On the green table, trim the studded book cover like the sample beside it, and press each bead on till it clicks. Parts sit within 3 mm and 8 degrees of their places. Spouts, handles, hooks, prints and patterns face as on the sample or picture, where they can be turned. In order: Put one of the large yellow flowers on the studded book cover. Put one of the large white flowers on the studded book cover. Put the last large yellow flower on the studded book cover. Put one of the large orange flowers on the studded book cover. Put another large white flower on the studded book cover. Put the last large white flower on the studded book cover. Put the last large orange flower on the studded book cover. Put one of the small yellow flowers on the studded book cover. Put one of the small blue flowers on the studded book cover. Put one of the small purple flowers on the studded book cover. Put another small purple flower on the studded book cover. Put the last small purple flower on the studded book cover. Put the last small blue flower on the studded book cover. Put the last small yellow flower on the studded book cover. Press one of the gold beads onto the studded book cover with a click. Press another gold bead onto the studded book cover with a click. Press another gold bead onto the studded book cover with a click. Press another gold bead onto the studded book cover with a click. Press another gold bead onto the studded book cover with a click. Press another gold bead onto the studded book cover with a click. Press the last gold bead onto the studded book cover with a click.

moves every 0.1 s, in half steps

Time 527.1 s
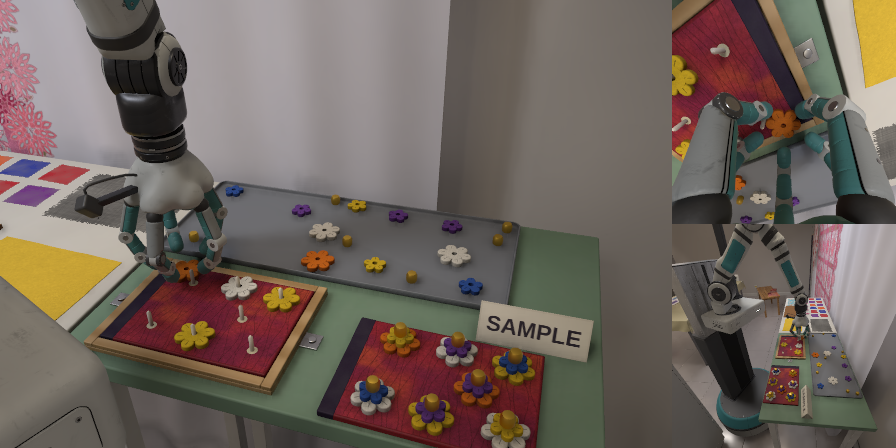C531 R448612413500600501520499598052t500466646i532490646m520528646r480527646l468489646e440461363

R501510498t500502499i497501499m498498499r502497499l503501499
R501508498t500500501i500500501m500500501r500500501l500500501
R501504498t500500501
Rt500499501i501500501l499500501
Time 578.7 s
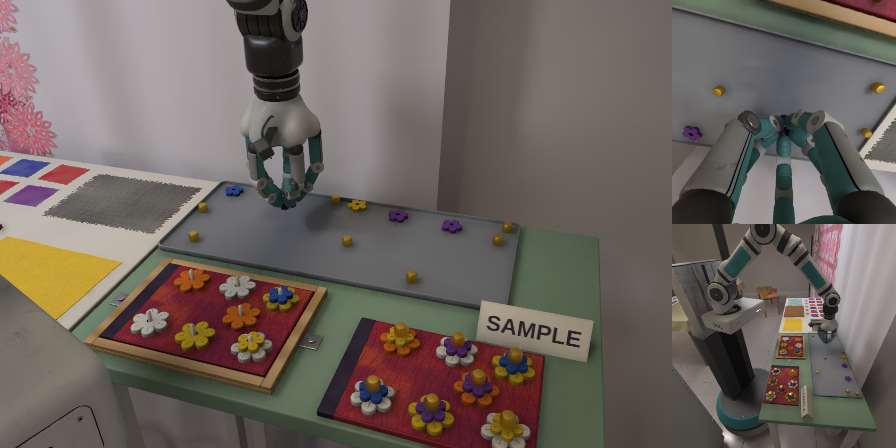C531 R479604439499600502451498587012t500487646i514495647m509512647r491512646l486495647e453470370

R468488400497500501500
R468496400
R467500402498500499500
R469506409498500499500
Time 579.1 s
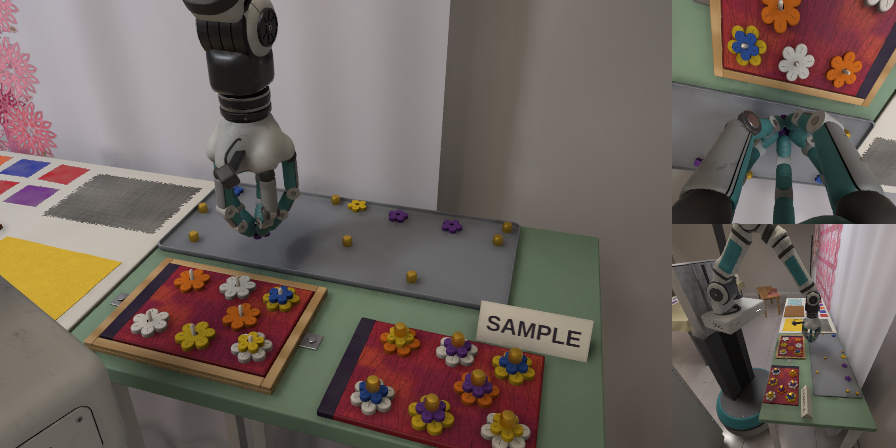C531 R472603418500600502452498587012t500487646i514495647m509512647r491512646l486495647e450460359

R471512419
R480514439498500499500
R488514460
R495510481497500501500
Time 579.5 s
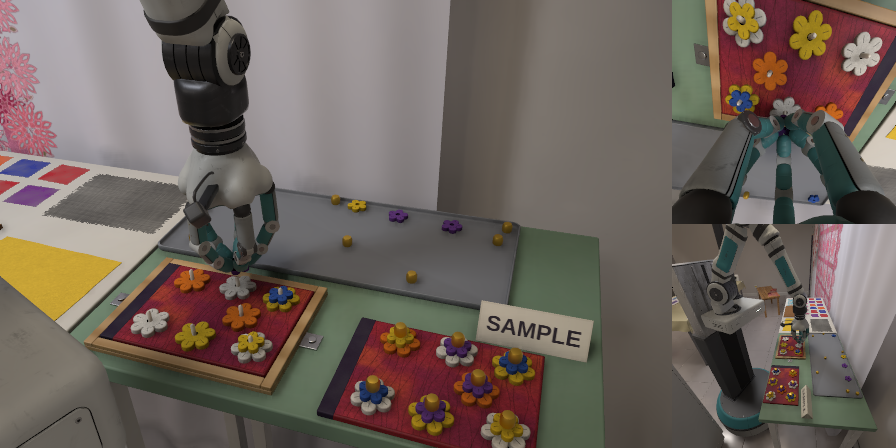C531 R467606404500600501451499587012t500487646i514495647m509512647r491512646l486495647e448457354

hold
hold
hold
R499500497
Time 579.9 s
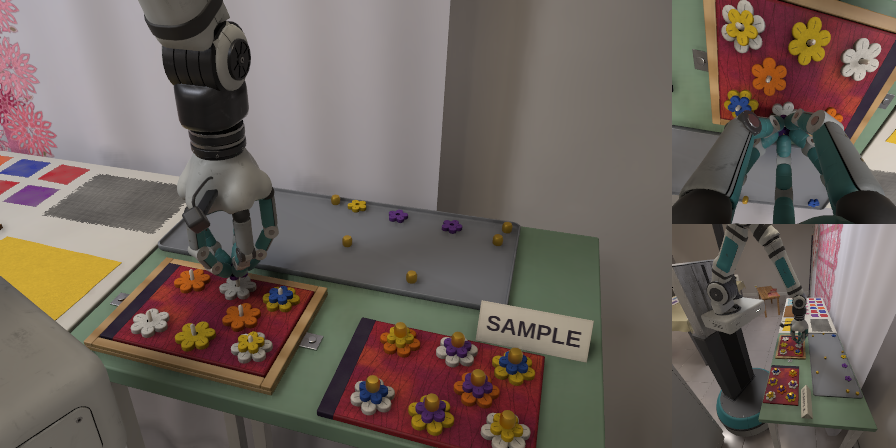C531 R467607404500600500452500587012t500487646i514495647m509512647r491512646l486495647e448457355

R499502497
R502506496
R502508496
R501508498
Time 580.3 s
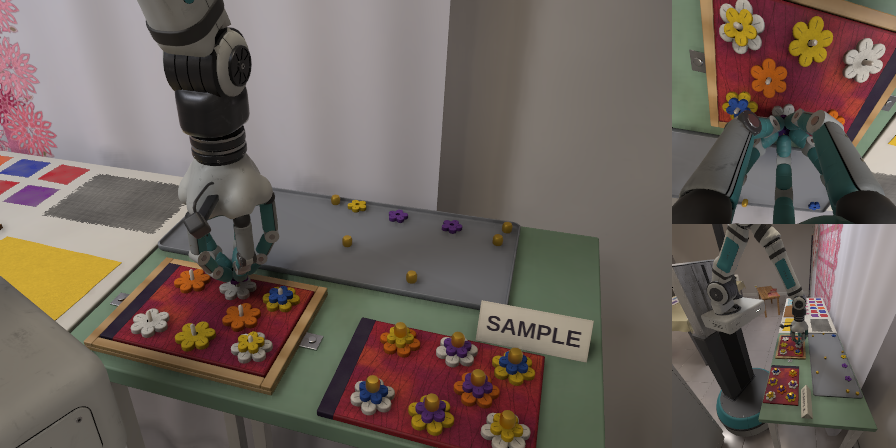C531 R467609404500600500451500587012t500487646i514495647m509512647r491512646l486495647e449458356

R499510497
R499510497
R501508498
R501506498
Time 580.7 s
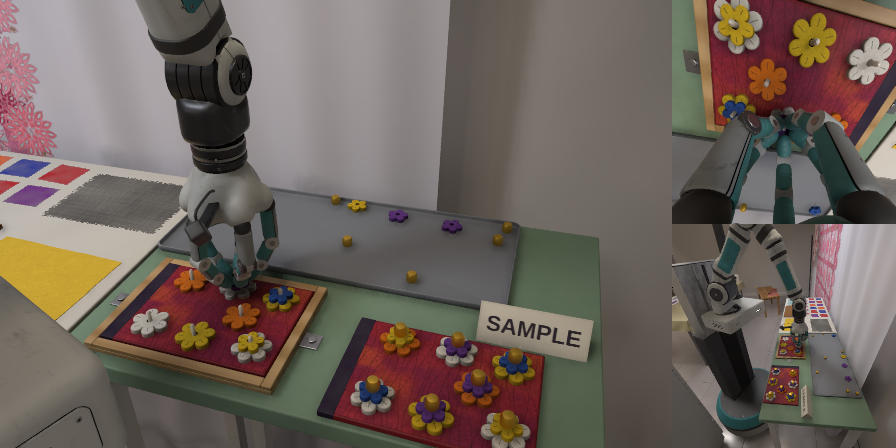C531 R467611404500600500451500587012t500487646i514495647m509512647r491512646l486495647e449459358

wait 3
Rt500502499i495502498m497496498r503496498l505502498
Rt500499500i498501499m499499499r501499499l502501499
Rt500496501i502500500m501502500r499502500l499500500
Rt500495501i503499500m502503500r498503500l497499500
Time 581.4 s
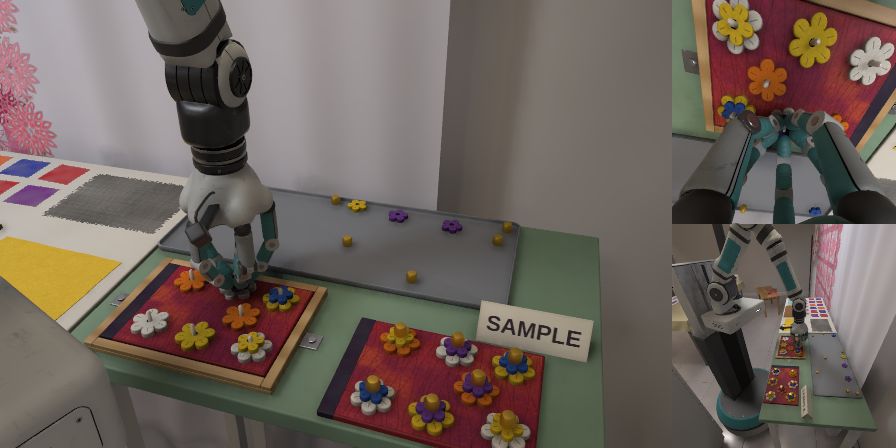C531 R467611404500600500451500587013t500486646i514495647m509512647r491512646l486495647e449459358

Rt500496500m502503500
hold
R504490500t500498500i502499500m501502500r499502500l498499500
R509476504
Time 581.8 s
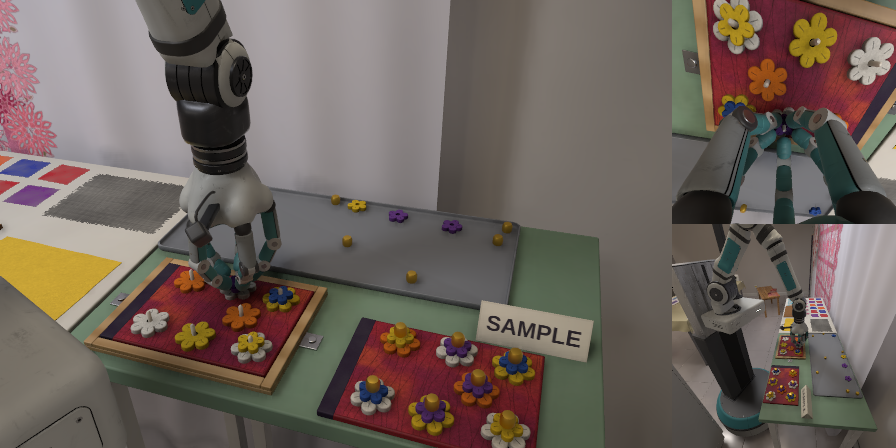C531 R467611404500600500451500587020t500482646i517494647m511515647r489515646l483494647e449459358

R525468519500498500500t500497500i503499500m502502500r498502500l497499500
R547466537500494500500t500495500i505499500m503504500r497504500l495499500
R565472551500490500500i505499500m503504500l495499500
R575482560500486500500
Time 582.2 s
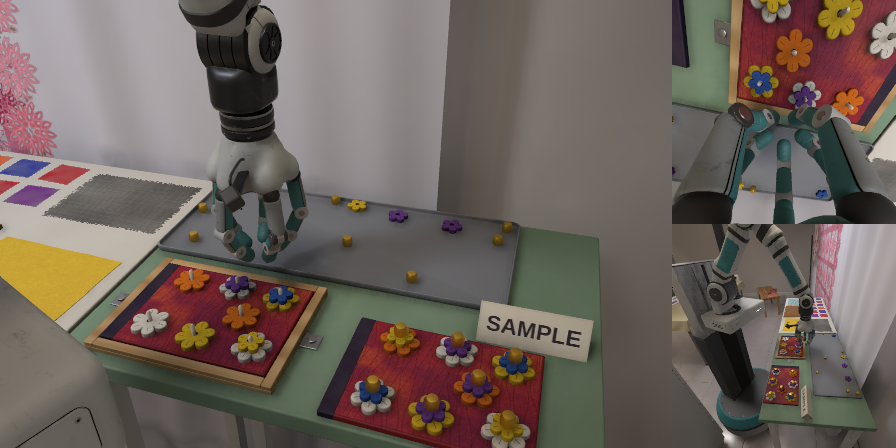C531 R477604412499600500448500585028t500477647i521493647m513518647r487518646l479493647e452459357

R580490564501482498500
R581494564501482498500
R579498566500482500500
R580504564502480501500
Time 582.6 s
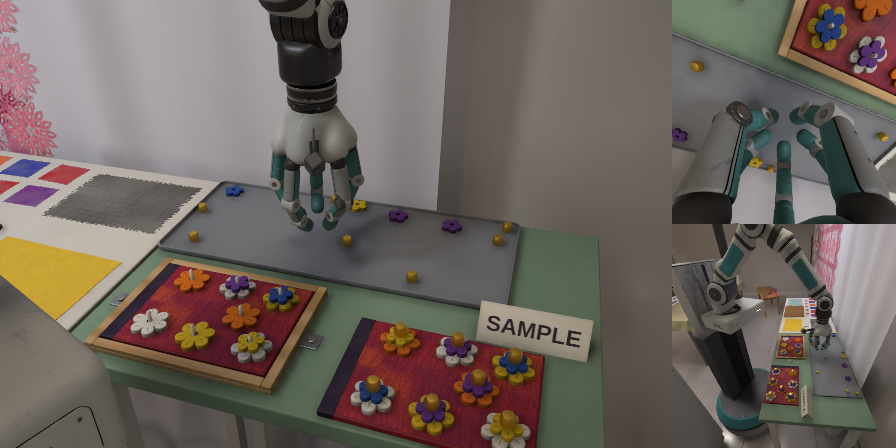C531 R494603426499600499437500577031t500476647i523493647m514519647r486519646l477493647e460468364

R580508564503480499500
R581512564501482498500
R576516562501482498500
R572520556503482499500
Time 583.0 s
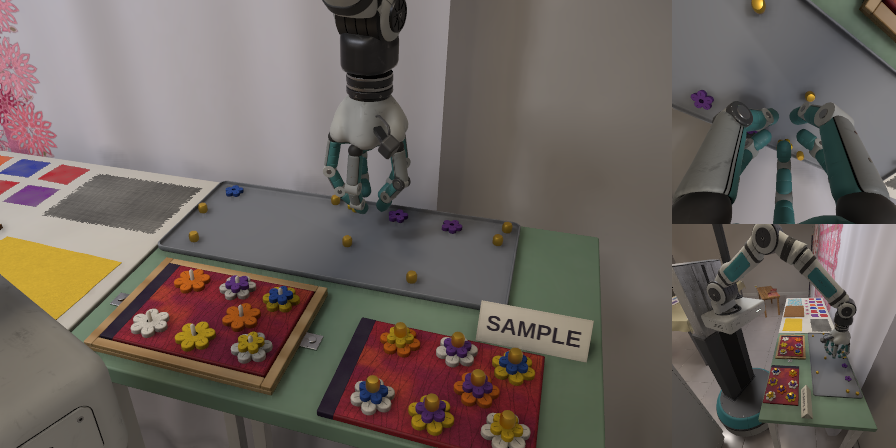C531 R512606441499600499426500567031t500476647i523493647m514519647r486519646l477493647e469482372

R558522544503484499500
R536522528503488499500
R518516514501494498500
R507506503
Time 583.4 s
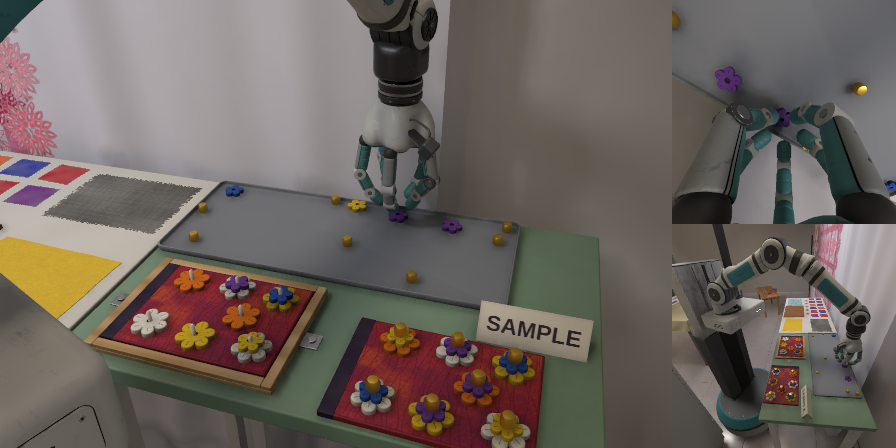C531 R521611448500600500420500560031t500476647i523493647m514519647r486519646l477493647e474492377

hold
hold
R501508498503500503500
R501518498504500506500
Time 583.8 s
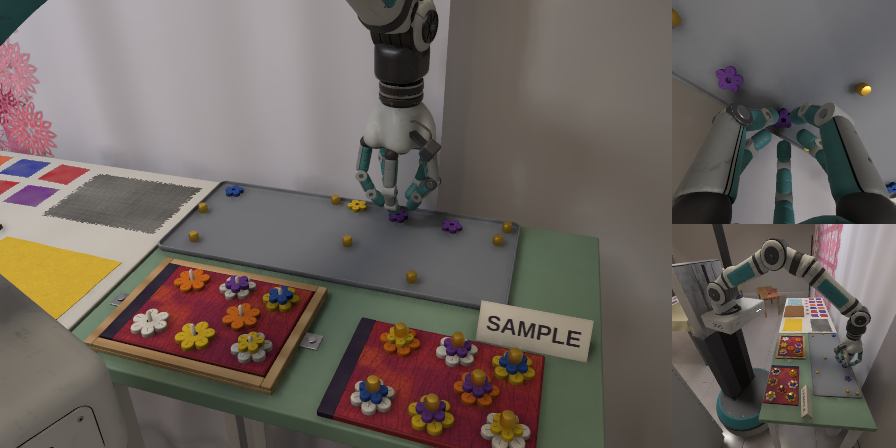C531 R521612449499600500420499560031t500476647i523493647m514519647r486519646l477493647e475493377

R502520496503500503500
R499514497
R498508499
R499504497
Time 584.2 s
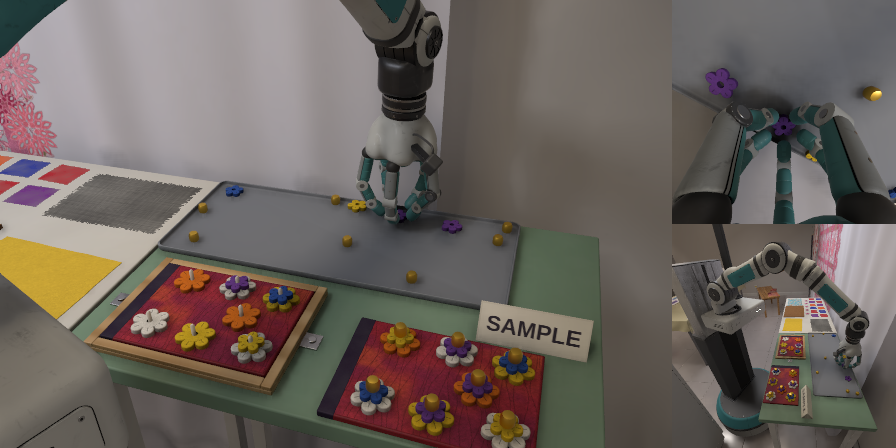C531 R521616449498600501420497560031t500476647i523493647m514519647r486519646l477493647e476495377

hold
Rt500502500i498500500m499498500r501499500l502500500
R501498498t500506500i495501500m497496500r503496500l505502500
Rt500509500i492503500m495493500r505493500l508503500
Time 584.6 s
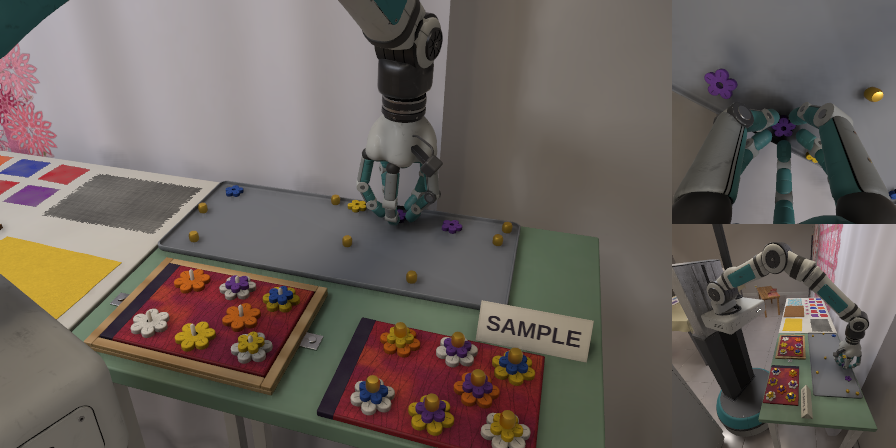C531 R521616448498600502420497560028t500478647i522493647m513518647r487518646l479493647e476496377

Rt500505500i490503500m497495500r506492500l510503500
Rt500506500i495502500m496495500r503496500l506502500
R499498497t500501499i497501499r501499499l503501499
Rt500504498i495502497m496495497r503496497l505502497
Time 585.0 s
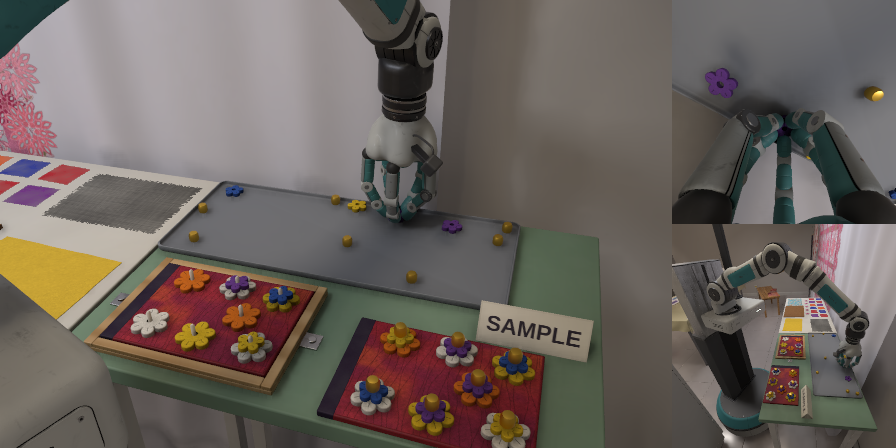C531 R521616449498600502420497560015t500485647i515495647m509513648r491513647l485495647e476496377

Ri495502496l505502496
Rt500504499i494502497m497495497r503495498l506502497
Rm497496497
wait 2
R499498497
R499494497
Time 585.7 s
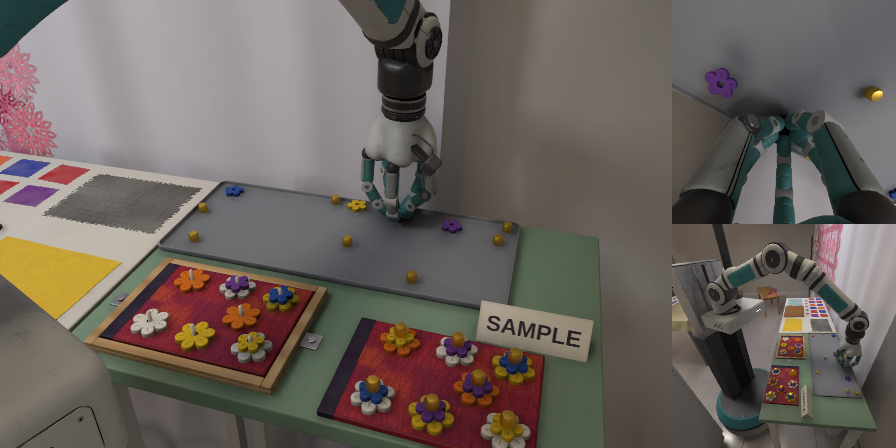C531 R521616449498600502420497560012t500487646i514495647m509512646r491512647l486495647e476496377

R498482495
R494470489
R479462472
R463458454
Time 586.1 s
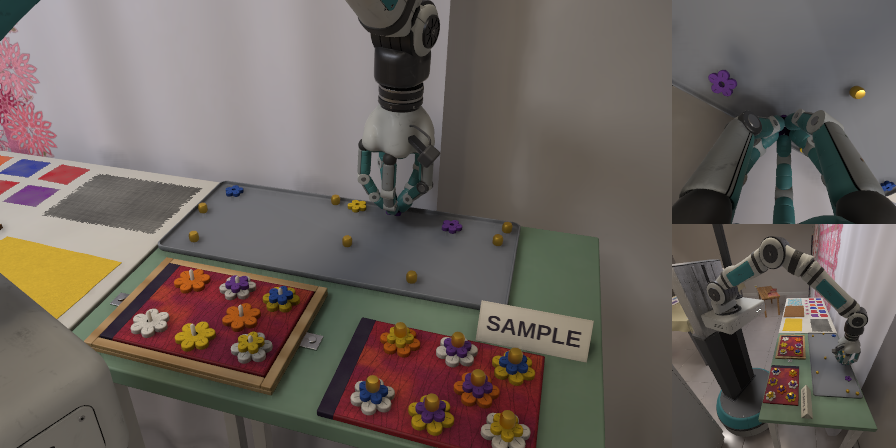C531 R519611446498600502420497560012t500487646i514495647m509512646r491512647l486495647e474489375

R448460439
R438468426
R434478420
R434484420498500499500
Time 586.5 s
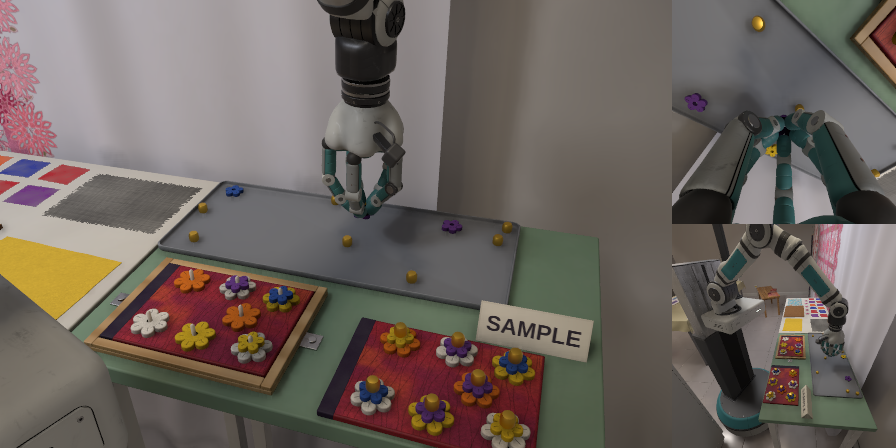C531 R506604431498600502420497560012t500487646i514495647m509512646r491512647l486495647e466473366

R433490422
R433492422
R434496420
R432498419498500499500
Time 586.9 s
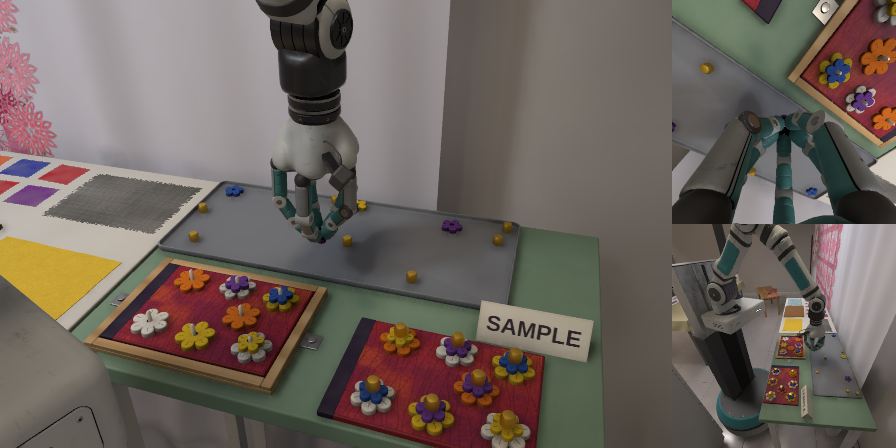C531 R491603414499600502420498560012t500487646i514495647m509512646r491512647l486495647e458462357

R432502419
R433504422
R438508426
R445510434498500499500
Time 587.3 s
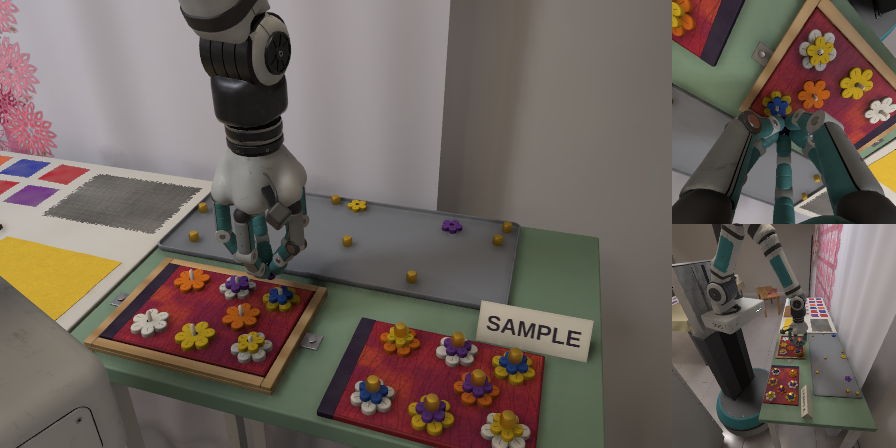C531 R476604397500600501420499560012t500487646i514495647m509512646r491512647l486495647e451455349

R458512450
R475514468
R487508484
R497502492
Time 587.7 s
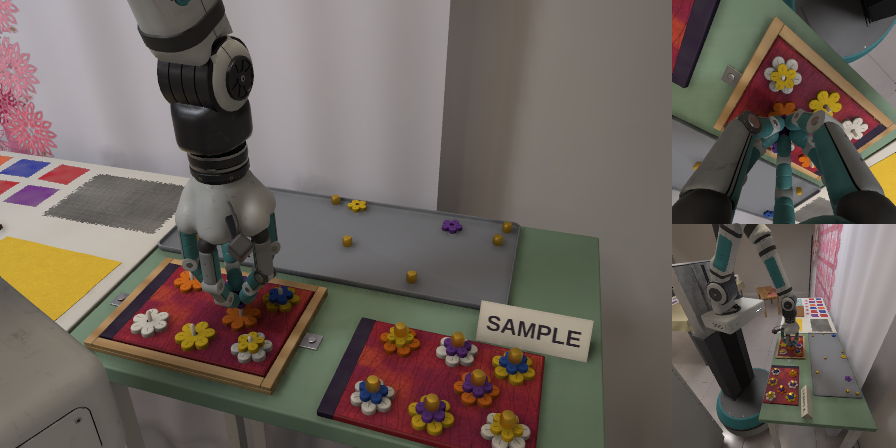C531 R470607390500600500420500560012t500487646i514495647m509512646r491512647l486495647e449453348

hold
hold
hold
R502500501
R502502501
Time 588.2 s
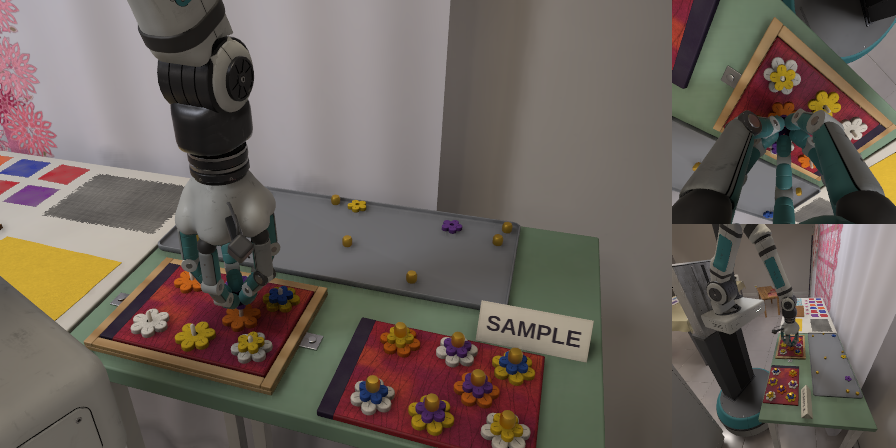C531 R470607390500600500420500560012t500487646i514495647m509512646r491512647l486495647e449454348

R501504498
R501506498
R501508498
R501508498
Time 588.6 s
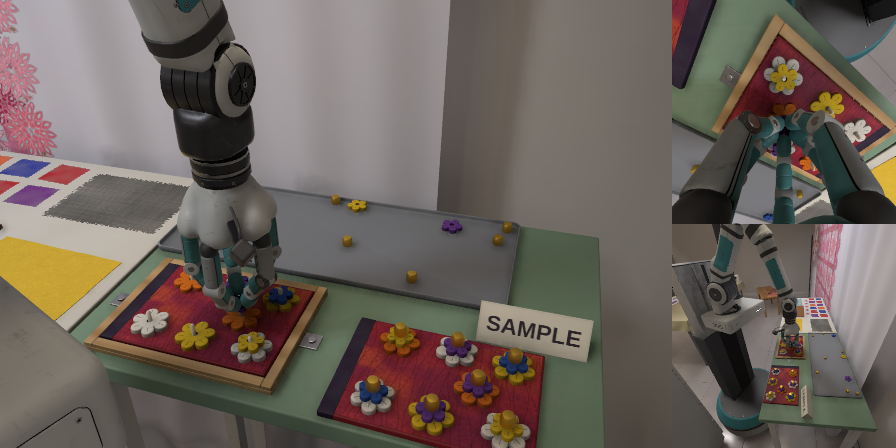C531 R470608390500600500420500560012t500487646i514495647m509512646r491512647l486495647e450455350

R499508497
R499508497
R501508498
R501508498
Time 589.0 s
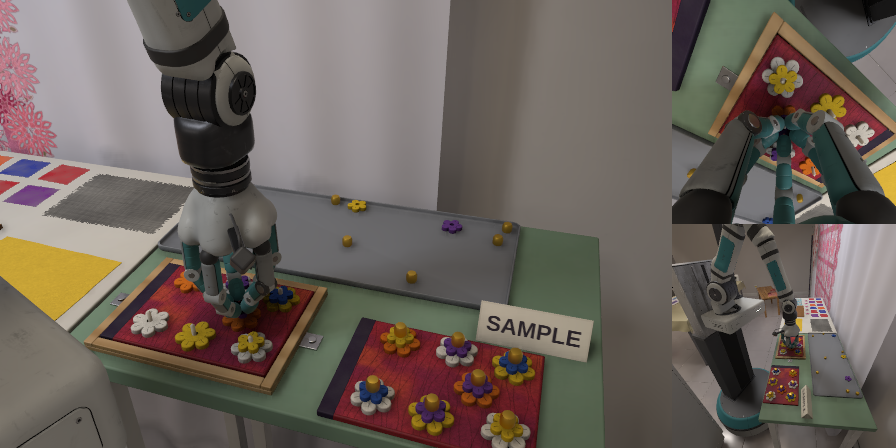C531 R470611390500600500420500560012t500487646i514495647m509512646r491512647l486495647e451456352

hold
hold
hold
hold
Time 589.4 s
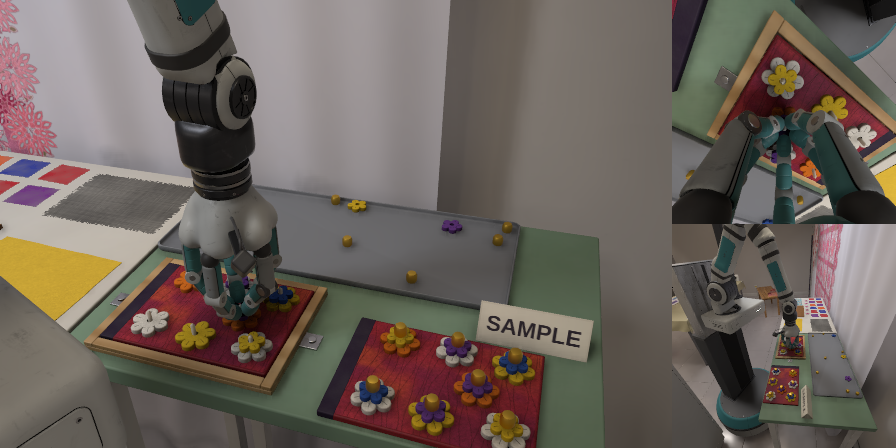C531 R470611390500600500420500560012t500487646i514495647m509512646r491512647l486495647e451456352

Rt500501499i496501498m497497498r502497498l504501498
Rt500498500i499500499m499499499r500500499l501500499
Rt500496500i502500500m501502500r499502500l498499500
Rt500495500i503499500r498503500l497499500
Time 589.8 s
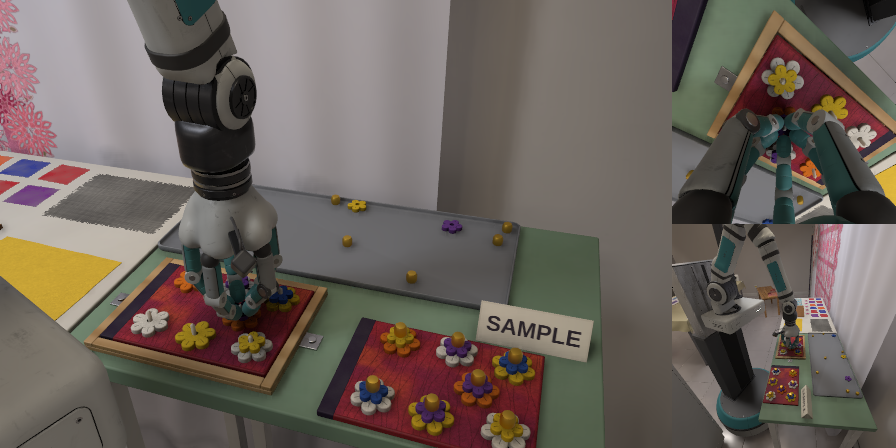C531 R470611390500600500420500560015t500485646i515495646m509512646r491512646l485495647e451456352

Rm502503500
Rt500499500i501500500m501501500r499501500l499500500
R506488500t500498500i502499500m502502500r499502500l498500500
R515474506i501500500r499501500
